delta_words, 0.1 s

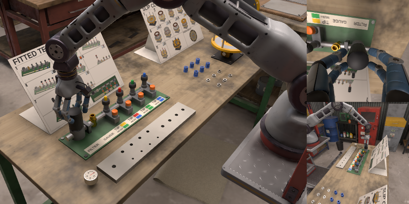R -250 655 785, 0 100 -1, -52 0 -86, 48, tips 19 -32 147, 18 32 147, -18 31 146, -18 -32 146. Base. Camera 1576, 2 61 79, 100 -3 0

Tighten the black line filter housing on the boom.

R right 0 ccw 29 close 11t500506500i500494500m500496501r500505501 B500500500
